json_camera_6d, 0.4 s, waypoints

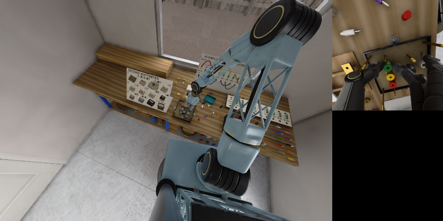R 217 -33 1010, -4 53 85, -63 64 -43, 20, tips 0 -23 176, 30 100 173, 0 21 179, -30 100 174. Base. Camera 1663, 0 -49 -87
{"arm": {"position": [0.217, -0.033, 1.010], "rotation": [0.773, 0.556, -0.306, -0.633, 0.642, -0.431], "gripper": 0.020, "thumb": [0.000, -0.023, 0.176], "index": [0.030, 0.100, 0.173], "middle": [0.000, 0.021, 0.179], "ring": [-0.030, 0.100, 0.174]}, "base": [0.000, 0.000, 0.000]}

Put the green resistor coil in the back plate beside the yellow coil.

{"arm": {"position": [0.217, -0.041, 0.997], "rotation": [0.773, 0.556, -0.306, -0.633, 0.643, -0.431], "gripper": 0.025, "thumb": [0.000, -0.027, 0.176], "index": [0.030, 0.101, 0.172], "middle": [0.000, 0.025, 0.179], "ring": [-0.030, 0.102, 0.173]}, "base": [0.000, 0.000, 0.000]}
